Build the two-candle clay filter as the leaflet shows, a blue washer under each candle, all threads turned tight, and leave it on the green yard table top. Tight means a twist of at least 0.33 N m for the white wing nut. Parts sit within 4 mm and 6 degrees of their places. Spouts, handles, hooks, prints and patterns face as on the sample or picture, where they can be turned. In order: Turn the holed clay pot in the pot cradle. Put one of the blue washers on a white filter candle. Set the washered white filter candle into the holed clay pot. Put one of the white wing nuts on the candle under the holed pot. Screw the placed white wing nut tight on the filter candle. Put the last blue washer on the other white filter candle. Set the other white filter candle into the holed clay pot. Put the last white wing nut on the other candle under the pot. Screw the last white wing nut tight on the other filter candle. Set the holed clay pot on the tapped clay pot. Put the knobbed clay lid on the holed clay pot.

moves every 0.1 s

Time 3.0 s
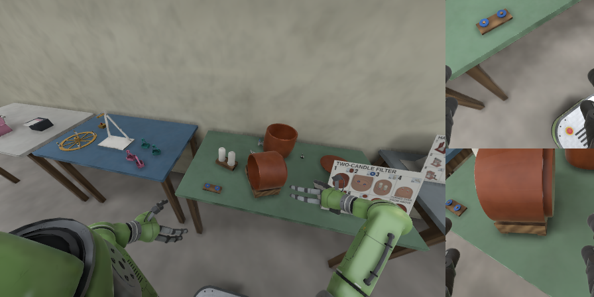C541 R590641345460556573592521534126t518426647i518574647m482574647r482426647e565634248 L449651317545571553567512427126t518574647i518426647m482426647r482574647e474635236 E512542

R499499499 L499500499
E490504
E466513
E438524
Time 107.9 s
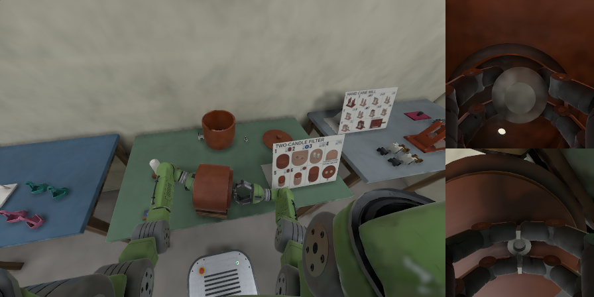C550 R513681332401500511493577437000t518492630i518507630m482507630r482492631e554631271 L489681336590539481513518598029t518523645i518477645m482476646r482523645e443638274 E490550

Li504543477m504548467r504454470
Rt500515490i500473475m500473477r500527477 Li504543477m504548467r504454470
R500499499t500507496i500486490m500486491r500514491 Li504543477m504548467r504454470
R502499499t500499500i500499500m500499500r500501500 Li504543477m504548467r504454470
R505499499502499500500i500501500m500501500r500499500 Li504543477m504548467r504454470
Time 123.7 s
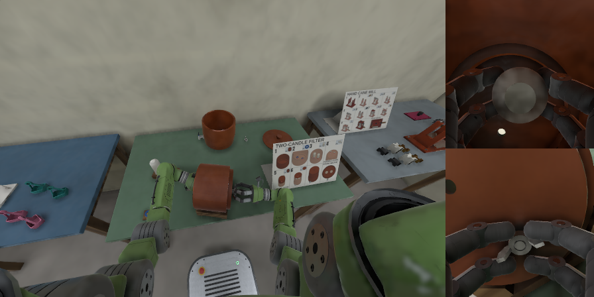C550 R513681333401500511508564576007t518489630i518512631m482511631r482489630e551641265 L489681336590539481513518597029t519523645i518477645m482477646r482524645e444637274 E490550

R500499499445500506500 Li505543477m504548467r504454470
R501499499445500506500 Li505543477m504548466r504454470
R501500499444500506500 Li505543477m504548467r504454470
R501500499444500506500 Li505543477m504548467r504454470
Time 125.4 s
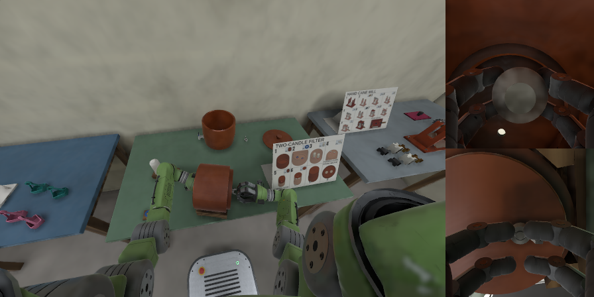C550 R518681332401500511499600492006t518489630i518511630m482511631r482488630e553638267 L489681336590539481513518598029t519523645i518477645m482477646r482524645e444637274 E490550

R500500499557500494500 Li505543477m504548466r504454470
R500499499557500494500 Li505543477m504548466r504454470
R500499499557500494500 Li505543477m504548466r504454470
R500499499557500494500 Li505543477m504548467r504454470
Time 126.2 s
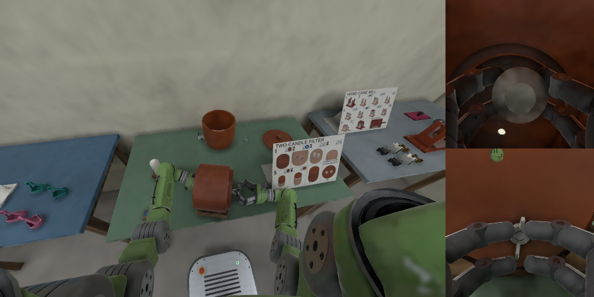C550 R518681332401499511511499599006t518489630i518511630m482511631r482488630e552643265 L489681336590539481513518598029t519523645i518477645m482477646r482524645e444637274 E490550

R500499499557500493500 Li505543477m504548466r504454470
R500499499557500493500 Li505543477m504548466r504454470
R494499500547500495500 Li505543477m504548466r504454470
R486499500532500497500 Li505543477m504548466r504454470
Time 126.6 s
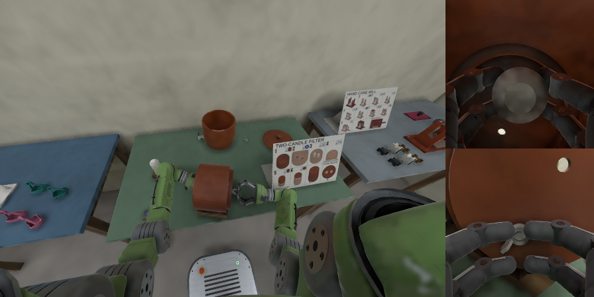C550 R518681332401500511508434575006t518489630i518511630m482511631r482488630e551645263 L489681336590539481513518598029t519523645i518477645m482477646r482524645e444637274 E490550

R486499501502500500500 Li505543477m504548466r504454470
R492500500469500503500 Li505543477m504548466r504454470
R497500499450500505500 Li505543477m504548467r504454470
R499500499445500506500r500500501 Li505543477m504548466r504454470
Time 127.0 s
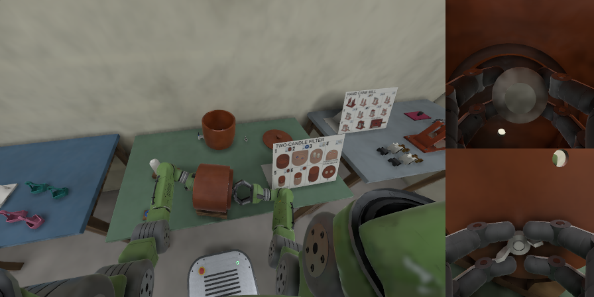C550 R513681333401500511509452587006t518489630i518511630m482511631r482489630e550645263 L489681336590539481513518598029t519523645i518477645m482477646r482524645e444637274 E490550

R499499499445500506500i500501501 Li505543477m504548466r504454470
R499499499445500506500 Li505543477m504548466r504454470
R499499499445500506500 Li505543477m504548467r504454470
R500500499445500506500r500499501 Li505543477m504548467r504454470
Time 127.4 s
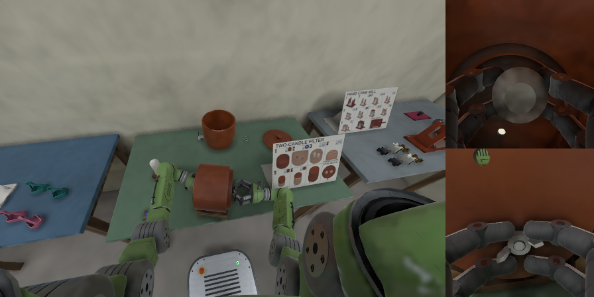C550 R513681333401500511510529595006t518489630i518511631m482511631r482489630e551643264 L489681336590539481513518597029t519523645i518477645m482477646r482524645e444637274 E490550

R500500499445500506500e500497502 Li505543477m504548467r504454470
R500499499445500506500 Li505543477m504548466r504454470
R500499499445500506500 Li505543477m504548466r505454470
R500499499445500506500 Li505543477m504548467r505454470
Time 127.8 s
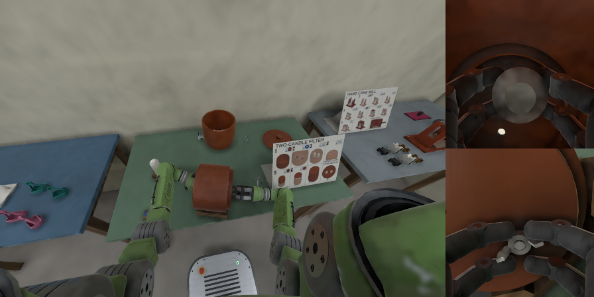C550 R513681333401500510505589545007t518489630i518512631m482511631r482489631e551641265 L489681336590539481513518597029t519523645i518477645m482477646r482524645e444637274 E490550

R500499499445500506500 Li505543477m504548467r505453470
R501499499445500506500 Li505543477m504548467r505454470
R501499499445500506500 Li505543477m504548467r505454470
R501499499446500506500r500499500 Li505543477m504548467r505454470
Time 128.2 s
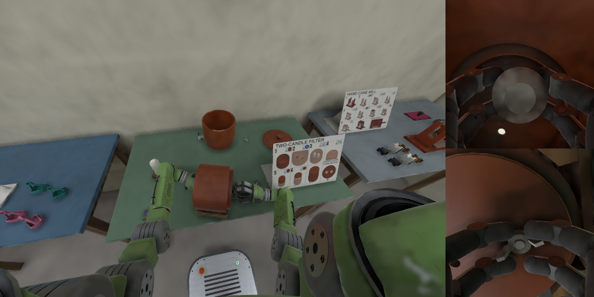C550 R513681333401499511496594467007t518489630i518512631m482511631r482489631e552638267 L489681336590538481513518598029t519523645i518477645m482477646r482524645e444637274 E490550

R506499498466500503500 Li505543477m504548467r505454470
R513499498496500500500 Li505543477m504548467r505454470
R512500498526500497500 Li505543477m504548467r505454470
R507500498545500495500 Li505543477m504548466r505454470
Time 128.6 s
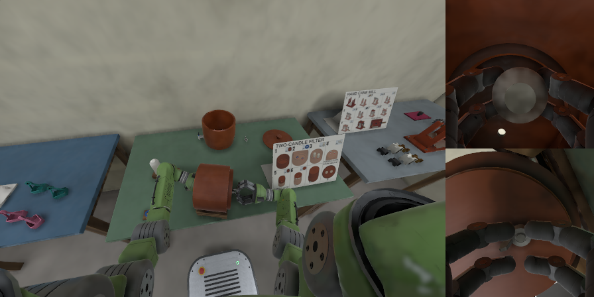C550 R517681332401500511495589455007t518489630i518512631m482511631r482488631e553637268 L489681336590539481513518598029t519523645i518477645m482477646r482524645e444637274 E490550

R502499499555500494500 Li505543477m504548466r505454470
R500499499557500494500r500501500 Li505543477m504548466r505454470
R499499499557500494500 Li505543477m504548467r505454470
R500500499557500494500 Li505543477m504548467r505454470
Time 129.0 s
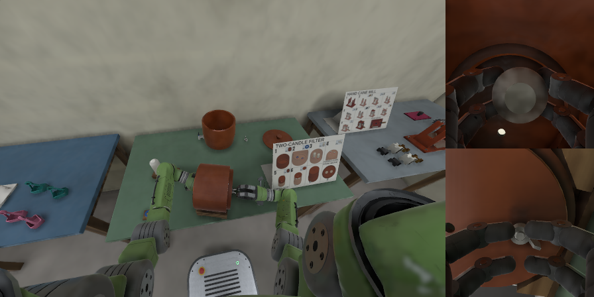C550 R517681332401500511503595532007t518489630i518512631m482511631r482488631e552640266 L489681336590539481513518598029t519523645i518477645m482477646r482524645e444637274 E490550

R500499499558500494500 Li505543477m504548466r505454470
R500499499558500494500 Li505543477m504548466r505454470
R500500499557500494500 Li505543477m504548466r505454470
R500500499557501494500 Li505543477m504548467r505454470
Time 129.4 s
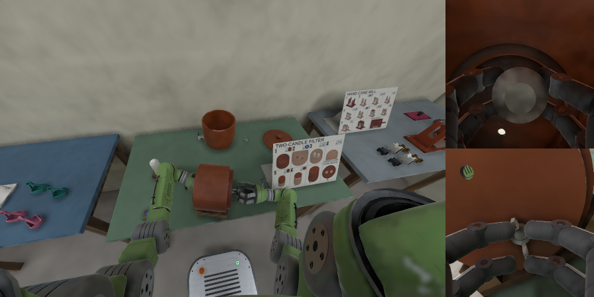C550 R517681332401500510509539592007t518489630i518512631m482511631r482489631e552643265 L489681336590539481513518598029t519523645i518477645m482477646r482524645e444637274 E490550

R500499499557501494500 Li505543477m504548467r505454470
R500499499557500494500 Li505543477m504548466r505454470
R500499500557500493500 Li505543477m504548466r505454470
R500499500557500494500 Li505543477m504548466r505454470
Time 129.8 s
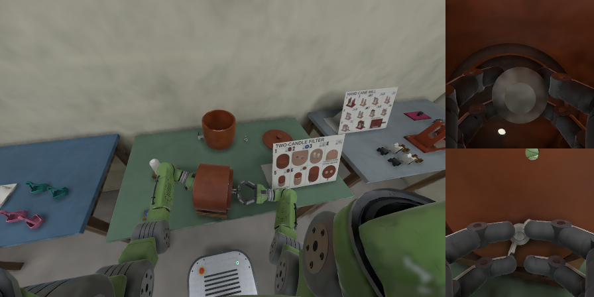C550 R517681332401500511510458590007t518489630i518512631m482511631r482489631e551645264 L489681336590539481513518598029t519523645i518477645m482477646r482524645e444637274 E490550

R494499499547500495500 Li505543477m504548467r505454470
R486499500532500496500 Li505543477m504548467r505454470
R486500500517500498500 Li505543477m504548466r505454470
R493500500507500499500 Li505543477m504548466r505454470
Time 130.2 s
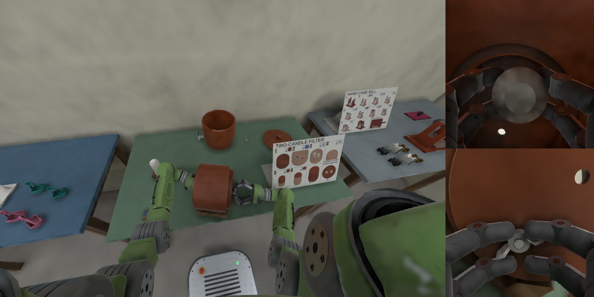C550 R514681332401500511506420560007t518489630i518512631m482511631r482489631e550646262 L489681336590539481513518598029t519523645i518477645m482477646r482524645e444637274 E490550

Li505543477m504548466r505454470
Li505543477m504548467r505454470
R501499498499500501500 Li505543477m504548467r505454470
R500499499484500502500 Li505543477m504548466r505454470
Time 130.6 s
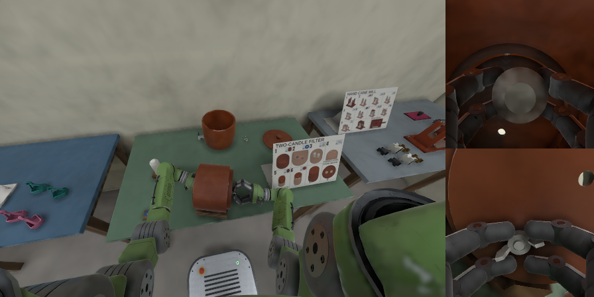C550 R513681333401500511506419558007t518489630i518512631m482511631r482489631e550646262 L489681336590539481513518598029t519523645i518477645m482477646r482524645e444637274 E490550

R499499499463500504500 Li505543477m504548466r505454470
R499499499449500505500 Li505543477m504548467r505453470
R499500499445500506500 Li505543477m504548467r505453470
R499500499445500506500i500499500r500499500 Li505543477m504548467r505454470
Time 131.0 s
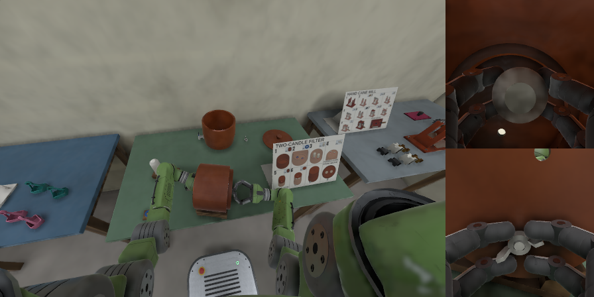C550 R513681333401500511510470595007t518489630i518512631m482511631r482489631e550645263 L489681336590539481513518598029t519523645i518477645m482477646r482524645e444637274 E490550

R499499499445500506500 Li505543477m504548466r505454470
R500499499444500506500 Li505543477m504548466r505454470
R500499499444500506500r500499500 Li505543477m505548467r505454470
R500500499445500506500e500498502 Li505543477m505548467r505454470
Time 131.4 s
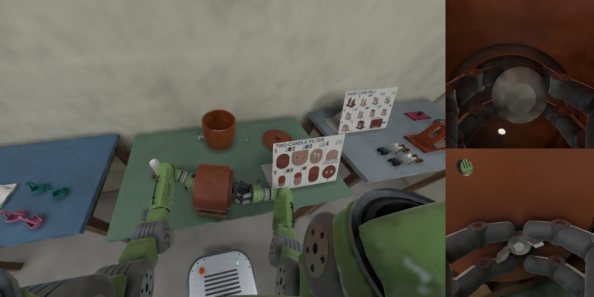C550 R513681333401500511509548587006t518489630i518511631m482511631r482489631e551643264 L489681336590538481513518597029t519523645i518477645m482477646r482524645e444637274 E490550

R500500499445500506500i500500499 Li505543477m505548467r505454470
R500499499445500506500 Li505543477m505548467r505454470
R500499499445500506500 Li505543477m505548467r505454470
R501499499445500506500 Li505543477m505548467r505454470
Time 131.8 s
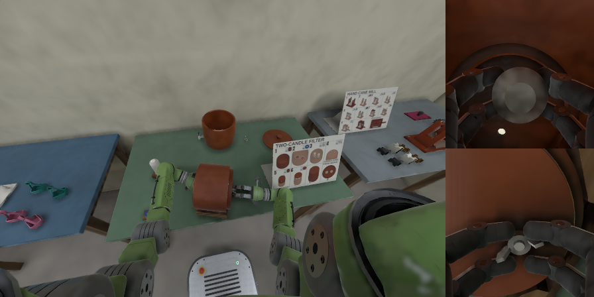C550 R513681333401500511503596526006t518489630i518511630m482511631r482488631e551641264 L489681336590538481513518597029t519523645i518477645m482477646r482524645e444637274 E490550

R501499499445500506500 Li505543477m505548467r505454470
R502499499445500506500 Li505543477m505548467r505454470
R502499499446500506500 Li505543477m505548467r505454470
R506499498466500504500 Li505543477m505548467r505454470
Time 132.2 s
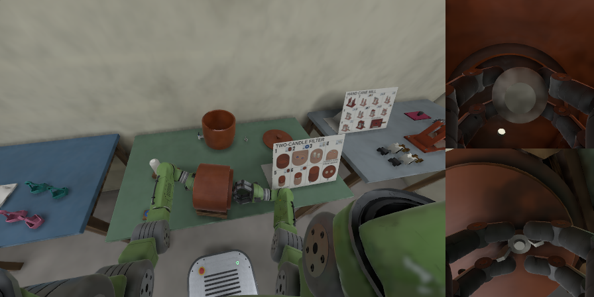C550 R513681333401500511494586450006t518489630i518511630m482511631r482488631e552638266 L489681336590538481513518598029t519523645i518477645m482477646r482524645e444637274 E490550

R512499498496500500500i500500501 Li505543477m505548467r505454470
R513499498526500497500 Li505543477m505548467r505454470
R507500498545500495500 Li505543477m505548467r505454470
R501500498554500494500 Li505543477m505548467r505454470
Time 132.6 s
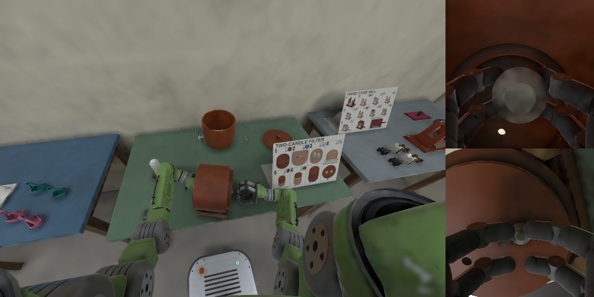C550 R517681332401500511496596472007t518489630i518512631m482511631r482488631e553639267 L489681336590539481513518598029t519523645i518477645m482477646r482524645e444637273 E490550

R500499499557500494500 Li505543477m505548467r505454470
R500499499558500494500r500501500 Li505543477m505548467r505454470
R500500499557500494500 Li505543477m505548466r505454470
R500500499557500493500 Li505543477m505548467r505454470
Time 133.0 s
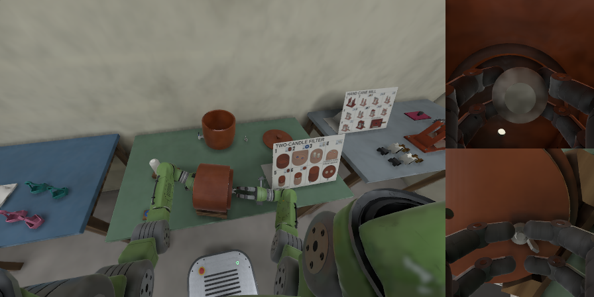C550 R517681332401499511505586551007t518489630i518511631m482511631r482488631e552642265 L489681336590539481513518598029t519523645i518477645m482477646r482524645e444637274 E490550

R500499499558500493500 Li505543477m505548467r505454470
R500499499558500494500 Li505543477m505548467r505454470
R500499499557500494500 Li505543477m505548467r505454470
R500499500557500494500 Li505543477m505548467r505454470
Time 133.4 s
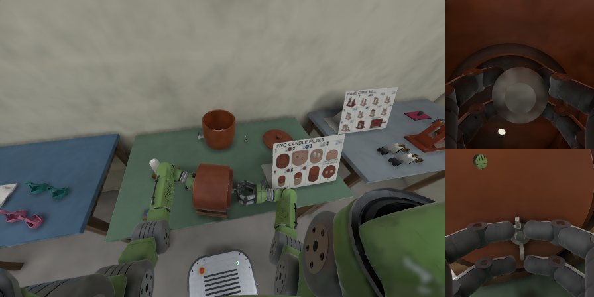C550 R517681332401500511510529595007t518489630i518511631m482511631r482489631e551644264 L489681336590539481513518598029t519523645i518477645m482477646r482524645e444637274 E490550

R500499499557500494500 Li505543477m505548467r505454470
R500500499557500494500 Li505543477m505548467r505454470
R500500499557500494500 Li505543477m505548467r505454470
R494499500547500495500 Li505543477m505548467r505454470
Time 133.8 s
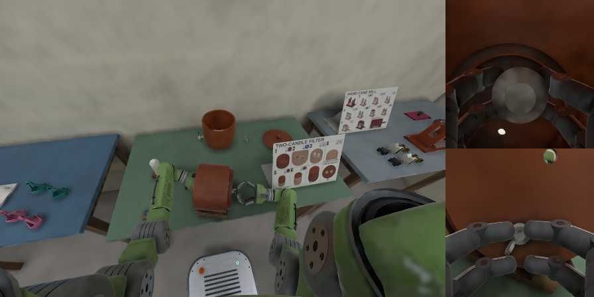C550 R517681332401500511509441580007t518489630i518511631m482511631r482489631e551645263 L489681336590539481513518598029t519523645i518477645m482477646r482524645e444637274 E490550

R486499501532500497500 Li505543477m505548467r505454470
R486499500502500500500 Li505543477m505548467r505454470
R492500499469500503500 Li505543477m505548467r505453470
R497499499450500505500r500499500 Li505543477m505548467r505453470
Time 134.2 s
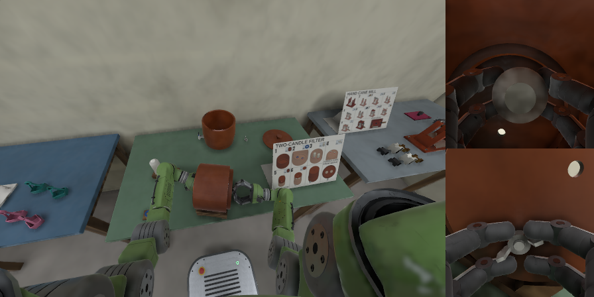C550 R513681333401500511508429570006t518489630i518511631m482511631r482489630e550646262 L489681336590539481513518598029t519523645i518477645m482477646r482524645e444637274 E490550

R499499499445500506500 Li505543477m505548467r505454470
R499499499445500506500 Li505543477m505548467r505454470
R499500499445500506500i500500499 Li505543477m505548467r505454470
R500500499445500506500 Li505543477m505548467r505454470
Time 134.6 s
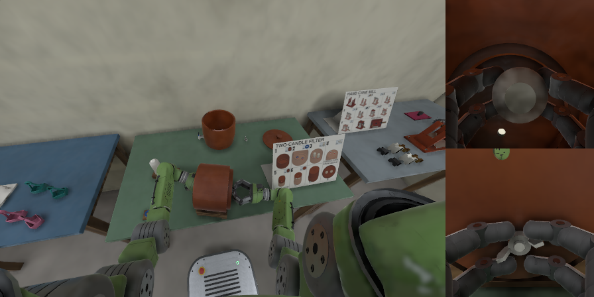C550 R513681333401500511511510599006t518489630i518511631m482511631r482489630e550644263 L489681336590538481513518597029t519523645i518477645m482477646r482524645e444637274 E490550

R500499499445500506500r500499501 Li505543477m505548467r505454470
R500499499445500506500i500501500 Li505543477m505548467r505454470
R500499499445500506500e500497502 Li506543477m505548467r505453470
R500499499445500506500 Li506543477m505548467r505453470
